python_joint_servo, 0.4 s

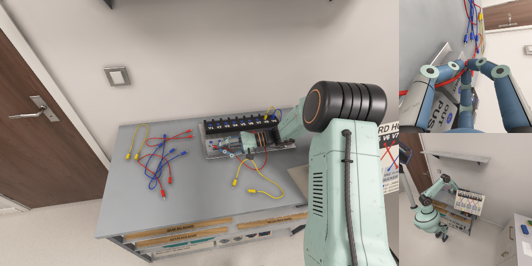R joints 19 47 98 73 78 -111, 503 61 930, 15 92 -36, 70 16 70, 7, tips 0 -11 147, 10 5 147, -9 7 147. Torso joints 274. Base. Camera 51 202 1523, 67 -7 -74, -10 -99 0
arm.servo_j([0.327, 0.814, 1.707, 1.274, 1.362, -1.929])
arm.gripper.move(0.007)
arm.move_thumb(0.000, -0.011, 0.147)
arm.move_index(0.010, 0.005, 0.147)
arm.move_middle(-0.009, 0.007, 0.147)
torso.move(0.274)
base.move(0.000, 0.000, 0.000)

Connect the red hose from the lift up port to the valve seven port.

arm.servo_j([0.210, 0.795, 1.396, 0.772, 1.429, -1.292])
arm.gripper.move(0.000)
arm.move_thumb(0.000, 0.001, 0.141)
arm.move_index(-0.004, -0.002, 0.138)
arm.move_middle(0.005, -0.003, 0.138)
